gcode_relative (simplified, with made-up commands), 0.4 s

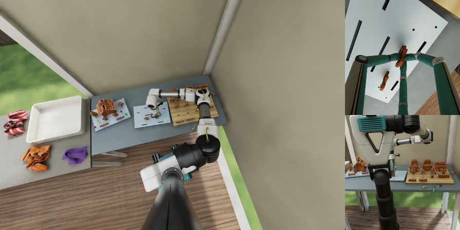R 472 -57 68, 0 0 -100, -97 24 0, 2, tips 0 -10 199, 5 4 198, -3 4 198. Base. Camera 28 -29 1185, 33 -14 -93, -40 -92 0

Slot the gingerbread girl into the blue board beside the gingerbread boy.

G91 G1 X0.4 Y-0.7 Z-2.5 A-0.5 B0.1 C-2.9 S21.1
